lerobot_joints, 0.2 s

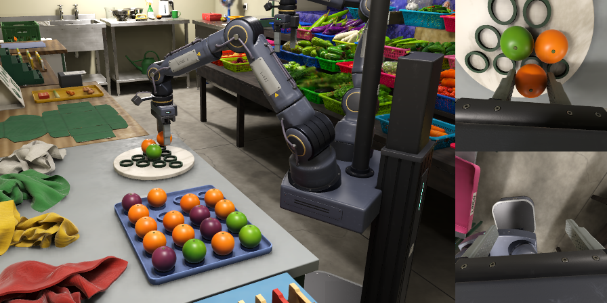R joints -2 6 19 78 -21 104 17, 385 -226 330, 0 0 -100, 0 -100 0, 110. L joints -15 38 -32 77 0 65 52, 543 293 75, 0 0 -100, 88 -47 0, 48. Torso joints 462. Base. Camera -442 1309 586, 54 -76 -37, -81 -58 0
{"right_j1.pos": -2.2, "right_j2.pos": 5.6, "right_j3.pos": 18.9, "right_j4.pos": 77.6, "right_j5.pos": -21.1, "right_j6.pos": 103.7, "right_j7.pos": 17.4, "right_grip.pos": 100, "left_j1.pos": -15.2, "left_j2.pos": 38.5, "left_j3.pos": -32.4, "left_j4.pos": 77.2, "left_j5.pos": -0.4, "left_j6.pos": 64.9, "left_j7.pos": 51.6, "left_grip.pos": 44, "t1.pos": 462.3, "forward.pos": 0.0, "left.pos": 0.0, "turn_left.pos": 0.0}

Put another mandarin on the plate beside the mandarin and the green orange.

{"right_j1.pos": -2.2, "right_j2.pos": 5.6, "right_j3.pos": 18.9, "right_j4.pos": 77.6, "right_j5.pos": -21.1, "right_j6.pos": 103.7, "right_j7.pos": 17.4, "right_grip.pos": 100, "left_j1.pos": -14.2, "left_j2.pos": 39.8, "left_j3.pos": -32.0, "left_j4.pos": 78.6, "left_j5.pos": 0.0, "left_j6.pos": 62.1, "left_j7.pos": 51.3, "left_grip.pos": 40, "t1.pos": 462.3, "forward.pos": 0.1, "left.pos": -0.1, "turn_left.pos": 0.0}
